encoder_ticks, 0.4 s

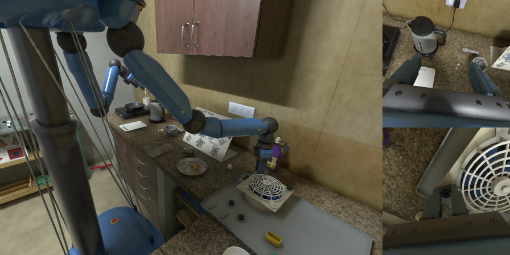R joints 45 33 59 0 -92 -170, 469 -601 829, 0 0 -100, -81 -58 0, 21. L joints 28 10 134 27 -104 158, 513 338 1087, 70 -12 -71, -16 -99 0, 94. Torso joints 696. Base. Camera -283 -775 1326, 73 57 -39, 63 -78 3
2557,2423,2725,2048,998,111,21,2370,2160,3577,2351,863,3851,94,696,0,0,2048

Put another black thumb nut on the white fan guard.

2556,2425,2714,2048,1008,112,18,2369,2160,3577,2351,863,3851,94,696,0,0,2048
